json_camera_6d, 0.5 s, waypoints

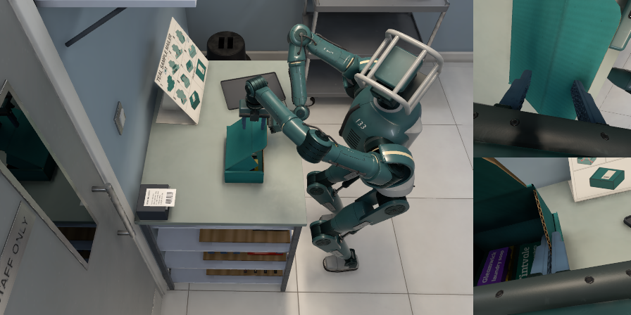R 68 -142 1727, -94 18 30, 3 -81 59, 2. L 64 -120 1564, -1 58 82, 100 3 -1, 58. Base. Camera 1438, -1 -58 -82
{"right": {"position": [0.068, -0.142, 1.727], "rotation": [-0.348, -0.561, -0.751, 0.031, -0.808, 0.588], "gripper": 0.002}, "left": {"position": [0.064, -0.120, 1.564], "rotation": [0.030, -0.816, 0.577, 0.999, 0.032, -0.007], "gripper": 0.058}, "base": [0.000, 0.000, 0.000]}

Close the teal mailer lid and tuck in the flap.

{"right": {"position": [0.067, -0.140, 1.728], "rotation": [-0.355, -0.560, -0.748, 0.033, -0.807, 0.589], "gripper": 0.022}, "left": {"position": [0.064, -0.094, 1.601], "rotation": [0.033, -0.819, 0.573, 0.980, 0.138, 0.141], "gripper": 0.069}, "base": [0.000, 0.000, 0.000]}
